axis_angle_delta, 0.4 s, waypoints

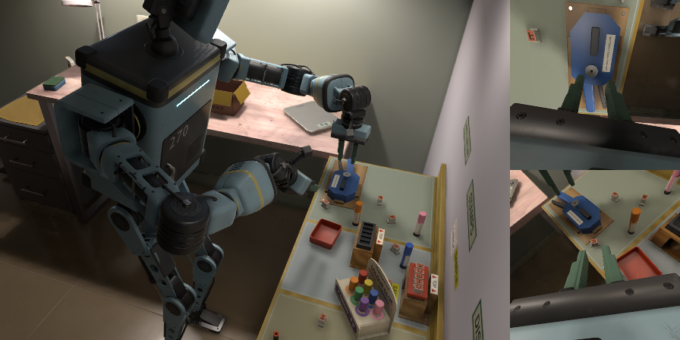R 461 50 1003, 35 68 -64, 88 -47 -1, 23. L 514 272 972, 2 -4 -100, -100 8 -3, 33. Base. Camera 708 -897 1770, -33 73 -59, 91 41 0

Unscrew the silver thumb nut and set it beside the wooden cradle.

right position: 0.0 0.0 0.0
left position: 0.8 0.0 -5.3; rotation: 0.67 0.25 -0.69 3.3
base: 0.0 0.0 0.0
